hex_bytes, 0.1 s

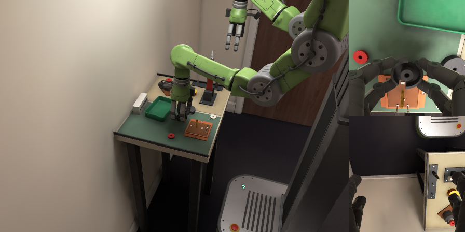R 267 557 1190, 0 100 0, -34 0 -94, 126, tips 18 -74 147, 18 74 147, -18 74 147, -18 -74 147. L 24 709 857, 0 100 0, 33 0 94, 30, tips 19 23 146, 18 -23 146, -18 -23 146, -18 23 146. Base. Camera 761, 0 64 77, 100 0 0

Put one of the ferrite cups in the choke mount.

8008008008008008000008008008008008008008008008008008008007397D17857FB80A6D1E3280080080080080C80180080E7FF8007F27FF800800800
